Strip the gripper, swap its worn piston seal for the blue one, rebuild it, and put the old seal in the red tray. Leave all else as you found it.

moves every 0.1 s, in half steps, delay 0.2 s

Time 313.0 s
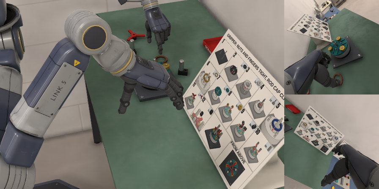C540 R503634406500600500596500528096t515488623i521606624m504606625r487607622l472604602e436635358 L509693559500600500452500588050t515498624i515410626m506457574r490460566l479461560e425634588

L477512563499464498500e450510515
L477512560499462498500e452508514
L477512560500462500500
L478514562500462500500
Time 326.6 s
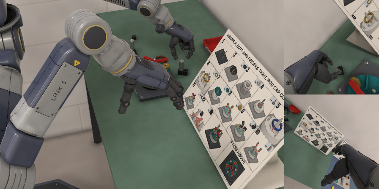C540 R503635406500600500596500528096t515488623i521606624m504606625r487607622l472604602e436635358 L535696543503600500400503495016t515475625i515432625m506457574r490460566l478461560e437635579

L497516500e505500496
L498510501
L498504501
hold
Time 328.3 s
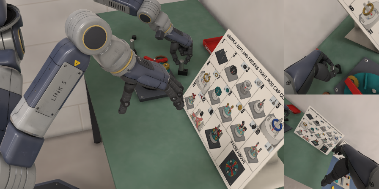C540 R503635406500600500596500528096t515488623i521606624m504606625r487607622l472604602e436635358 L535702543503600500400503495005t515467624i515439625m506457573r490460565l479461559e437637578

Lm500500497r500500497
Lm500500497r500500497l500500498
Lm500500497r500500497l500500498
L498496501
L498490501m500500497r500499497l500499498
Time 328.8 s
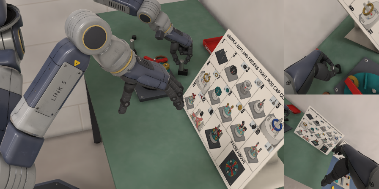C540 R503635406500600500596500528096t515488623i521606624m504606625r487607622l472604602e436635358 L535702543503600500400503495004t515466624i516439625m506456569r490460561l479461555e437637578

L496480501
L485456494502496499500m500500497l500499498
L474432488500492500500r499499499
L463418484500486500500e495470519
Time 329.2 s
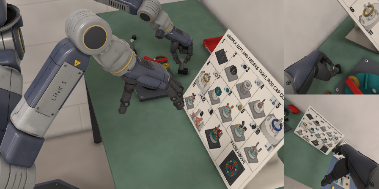C540 R503635406500600500596500528096t515488623i521606624m504606625r487607622l472604602e436635358 L534700544503600500400503495004t515466624i516439625m507456566r491459558l479460553e437636578

L456416482500484500500m500499498r499499499l500499499e497468518
L453418477500482500500e499470514
L447424474500480500500e500472510
L435444468500476503500r500498499e502480506
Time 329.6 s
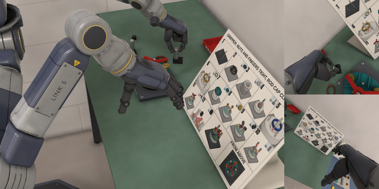C540 R503635406500600500596500528096t515488623i521606624m504606625r487607622l472604602e436635358 L528684540503600501401503486004t515466624i515439625m507456564r490458557l478459551e435631583

L424466464500470503500e507494496
L417482459500468500500e511506488
L419492461500468500500e516510482
L431498466500472503500e519512479
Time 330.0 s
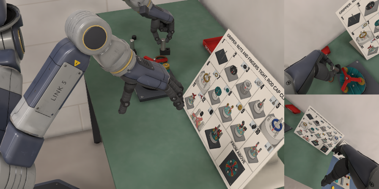C540 R503635406500600500596500528096t515488623i521606624m504606625r487607622l472604602e436635358 L516672534503600501404503471004t515466624i515439625m507455562r490457556l478459551e435627584

L448500475500478503500e519510479
L469502487e510506490
L485502494
L493500498
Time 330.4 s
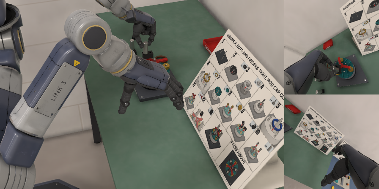C540 R503635406500600500596500528096t515488623i521606624m504606625r487607622l472604602e436635358 L500671526503600501414503449004t515466624i515439625m507455562r490457556l478459551e438630581

hold
hold
hold
L496522501
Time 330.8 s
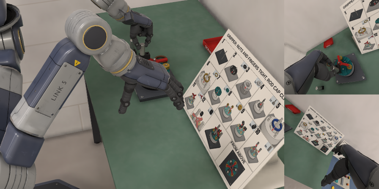C540 R503635406500600500596500528096t515488623i521606624m504606625r487607622l472604602e436635358 L498671525503600501415503448004t515466624i515439625m507455562r490457556l478459551e438630580

L493546501500500497500
L497552503
L503542503e491514502
L503524503
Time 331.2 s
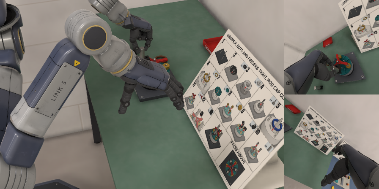C540 R503635406500600500596500528096t515488623i521606624m504606625r487607622l472604602e436635358 L498676525503600501415503448004t515466624i515439625m507455562r490457556l478459551e437633580

hold
hold
L497498500
hold
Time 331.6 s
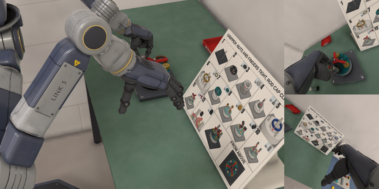C540 R503635406500600500596500528096t515488623i521606624m504606625r487607622l472604602e436635358 L499683525504600501415504448004t515466624i515439625m507455562r490457556l478459551e436635580

hold
hold
hold
L498498501499500498500
L500500503
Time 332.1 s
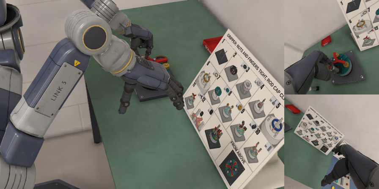C540 R503635406500600500596500528096t515488623i521606624m504606625r487607622l472604602e436635358 L499683525504600502415504448004t515466624i515439625m507455562r490457556l478459551e436635580

L498504501
L498508501
L497510500
L496510501
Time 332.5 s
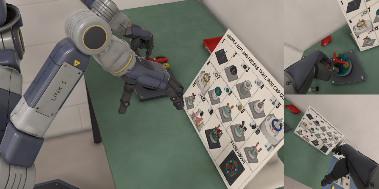C540 R503635406500600500596500528096t515488623i521606624m504606625r487607622l472604602e436635358 L499683525504600501415504448004t515466624i515439625m507455562r490457556l478459551e436636580

L496508501
L498502501
hold
hold
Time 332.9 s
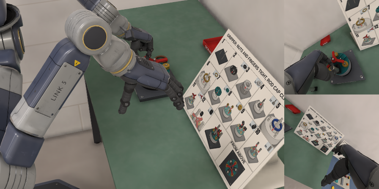C540 R503635406500600500596500528096t515488623i521606624m504606625r487607622l472604602e436635358 L499686525504600501415504448004t515466624i515439625m507455562r490457556l478459551e435637580

L498500501t501492498i501507498
Lt500499500i500501500
Lt500501500i500499500
Lt500502500i500498500
Lt500504500i500497500
Lt500507500i500494500m500500502r500501501l500501501
Li500496500r500501502l501502503
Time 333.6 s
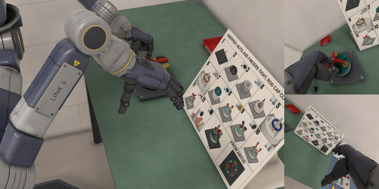C540 R503635406500600500596500528096t515488623i521606624m504606625r487607622l472604602e436635358 L499686525504600501415504448008t515469625i515437625m507455562r490457556l478459551e435637580

Lt500503500m500502507r500502506l501502505
Lm500501509r500501504
Lm500501508r500502506
Lr500501505l500500502
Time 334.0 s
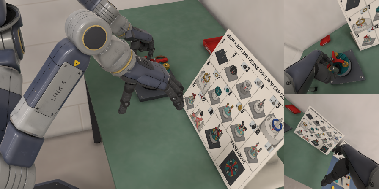C540 R503635406500600500596500528096t515488623i521606624m504606625r487607622l472604602e436635358 L499686525504600501415504448015t515474625i515432625m507457567r490458560l479461554e435637580

Lm500500502
Ll500500502
Lm500499501r500500501
Ll500500502
L496494501
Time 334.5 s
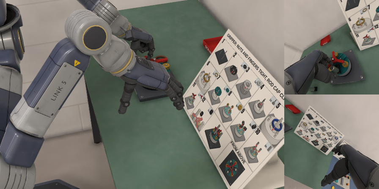C540 R503635406500600500596500528096t515488623i521606624m504606625r487607622l472604602e436635358 L499686525504600501415504448015t515474625i515432625m507457573r490460565l478461558e435637580

L496484501
L498476501l501500501
L498470501
L496472511500504500500t500501500e496482514
L489482537500514500500e464482538
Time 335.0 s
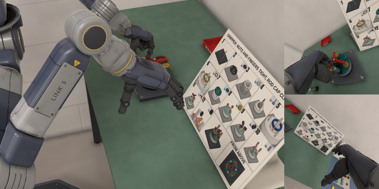C540 R503635406500600500596500528096t515488623i521606624m504606625r487607622l472604602e436635358 L499683525504600501415504448015t515474625i515432625m507456574r490460566l478461559e436636580

L484500565500524500500e427484560
L480516586500532500500e400482567
L479526597500536500500e385482561
L479530597498536501500e384480548
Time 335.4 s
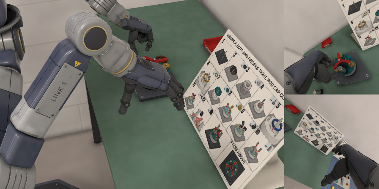C540 R503635406500600500596500528096t515488623i521606624m504606625r487607622l472604602e436635358 L497680532504600501410504457016t515475625i515432625m507456574r490460566l479461560e428632587

L478530596498536501500e396470537
L479530595500538500500e412456528
L481532593500536500500e433446522
L481530591500534500500
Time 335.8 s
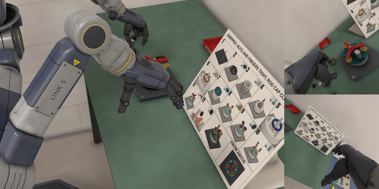C540 R503634406500600500596500528096t515488623i521606624m504606625r487607622l472604602e436635358 L493686553503600500401503483016t515475625i515432625m507456574r490460566l479461560e403627598

L483526586502534499500
L484520575502530499500
L489514559502522499500
L493508532499512498500
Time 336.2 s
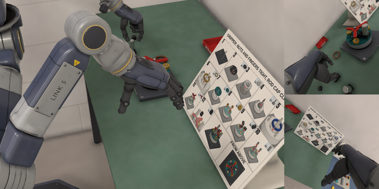C540 R503634406500600500596500528096t515488623i521606624m504606625r487607622l472604602e436635358 L489693573502600500401502510016t515475625i515432625m507456574r490460566l479461560e393615602

hold
L497500500500502500500
hold
hold
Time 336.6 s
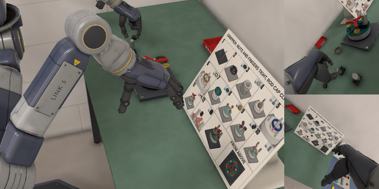C540 R503634406500600500596500528096t515488623i521606624m504606625r487607622l472604602e436635358 L487695581503600499402503520016t515475625i515432625m507456574r490460566l479461560e389616601

hold
hold
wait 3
L497510500500498500500
L496520498
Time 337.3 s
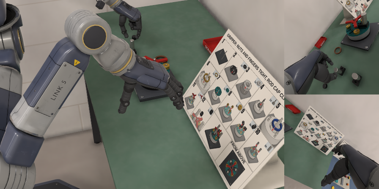C540 R503634406500600500596500528096t515488623i521606624m504606625r487607622l472604602e436635358 L487695581503600499402503520016t515475625i515432625m507456574r490460566l479461560e389616601

L496524498e507506499
L497520500e507504499
L498514501e504506499
L497512500e504508499
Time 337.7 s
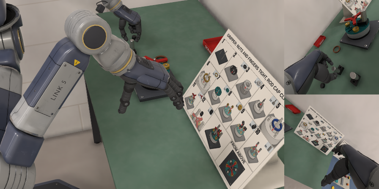C540 R503634406500600500596500528096t515488623i521606624m504606625r487607622l472604602e436635358 L487700581503600499402503520016t515475625i515432625m507456574r490460566l479461560e390617601

Le504506499
hold
hold
Lt500494500i499504500
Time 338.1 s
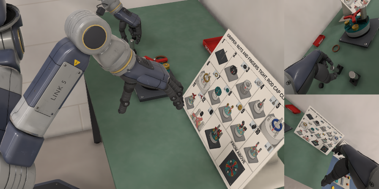C540 R503634406500600500596500528096t515488623i521606624m504606625r487607622l472604602e436635358 L487702581503600499402503520016t515475625i515432625m507456574r490460566l479461560e391619601

Lt501493500i500505500
Lt500493500i500505500
Lt500494500i501506500
Lt500494500i501506500
Lt500498499i500502499
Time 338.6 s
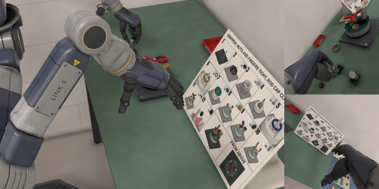C540 R503634406500600500596500528096t515488623i521606624m504606625r487607622l472604602e436635358 L487702581503600499402503520009t515470625i515436626m507456574r490460566l479461560e391619601

Lt501494498i501506498r500500499l500500499
Lt501489496i501510496m500500497r500500497l500500497
Lt501486495i502513495
Li502513496m500500497r500500497l501500497
Lm500500497r500500497l501499497
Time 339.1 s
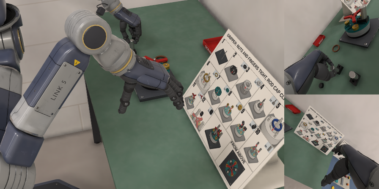C540 R503634406500600500596500528096t515488623i521606624m504606625r487607622l472604602e436635358 L487702581503600499402503520005t515467625i516438625m507456573r490460565l479461559e391619601

Lm500500497
Lt501487496m500500497r500500497l500500498
Li502513496m500500497r500500497l500500498
L499490498
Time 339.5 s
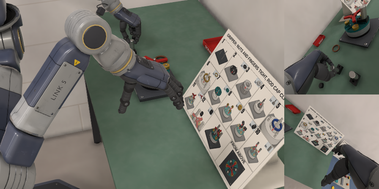C540 R503634406500600500596500528096t515488623i521606624m504606625r487607622l472604602e436635358 L487702581503600499402503520004t515466624i516439625m507456569r490460561l479460555e391619601

L500480497m500500497r500499498l500499498
L509466480500508500500
L521454459500516500500m500500497r500499498
L531448441500522500500
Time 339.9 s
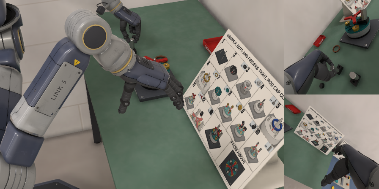C540 R503634406500600500596500528096t515488623i521606624m504606625r487607622l472604602e436635358 L487700581503600499402503519004t515466624i516439625m507456566r490460558l479460553e391618601

L538450430500526500500m500499498r499499499l500499499e550484498
L540452426500528500500e560484494
L540452426500528500500e560488492
L540452426500528500500r500498499e562494488
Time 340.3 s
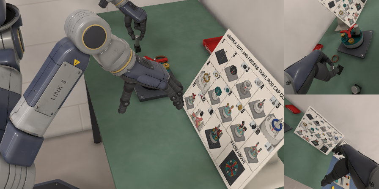C540 R503634406500600500596500528096t515488623i521606624m504606625r487607622l472604602e436635358 L494690570502600499406503535004t515466624i516439625m507455563r490459557l478459552e398614601

L540452426499528498500e563494485
L540454426499528498500e564496481
L537454428500528500500e566494477
L531462441500524500500e555492478
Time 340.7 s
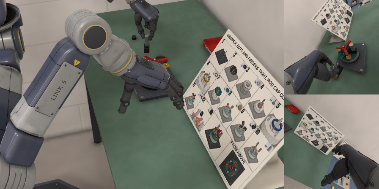C540 R503635406500600500596500528096t515488623i521606624m504606625r487607622l472604602e436635358 L503680553502600498416503554005t515466624i516439625m507455563r490457556l478458551e411612599

L523470455499518498500e542496481
L511482475e524504488
L504492492e509504495
hold
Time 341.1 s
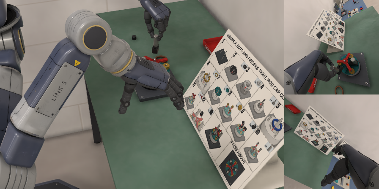C540 R503635406500600500596500528096t515488623i521606624m504606625r487607622l472604602e436635358 L511672540502600498427503568005t515466624i516439625m507455563r490457556l478458551e423610594

L497498500500500500500
hold
hold
hold
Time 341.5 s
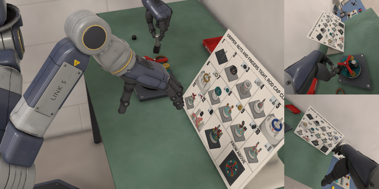C540 R503634406500600500596500528096t515488623i521606624m504606625r487607622l472604602e436635358 L512671539502600498427503569005t515466624i516439625m507455563r490457556l478458551e424611594

hold
hold
L497498503
hold
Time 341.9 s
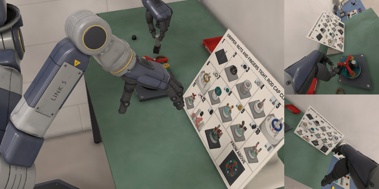C540 R503635406500600500596500528096t515488623i521606624m504606625r487607622l472604602e436635358 L512671539502600498428503569005t515466624i516439625m507455563r490457556l478458551e425611594

hold
hold
L497522503496502498500
L495546504493502498500
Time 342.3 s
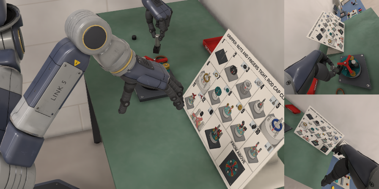C540 R503635406500600500596500528096t515488623i521606624m504606625r487607622l472604602e436635358 L512671539502600498428503569005t515466624i516439625m507455563r490457556l478458551e424611594

L496552501493502498500
L496542495e503524495
L496524495e505508496
hold
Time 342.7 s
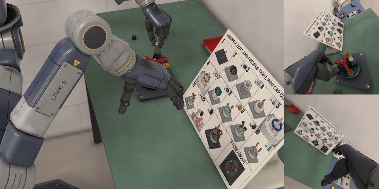C540 R503634406500600500596500528096t515488623i521606624m504606625r487607622l472604602e436635358 L511679539503600494428506570005t515466624i516439625m507455563r490457556l478458551e423618594

hold
L497498500
hold
hold
hold
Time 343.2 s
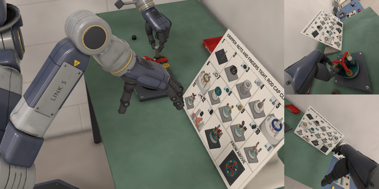C540 R503634406500600500596500528096t515488623i521606624m504606625r487607622l472604602e436635358 L511683538503600494429507570005t515466624i516439625m507455563r490457556l478458551e423619593

L497498500
L496500498
L496504498
L497508500
L497508500
L497508500
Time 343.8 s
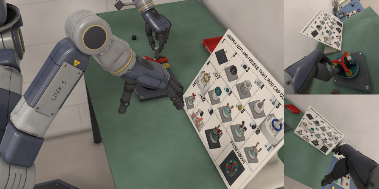C540 R503635406500600500596500528096t515488623i521606624m504606625r487607622l472604602e436635358 L511684538503600494429506570005t515466624i516439625m507455563r490457556l478458551e423620593

L497508500
hold
L498500501
Lt502488496i502514495
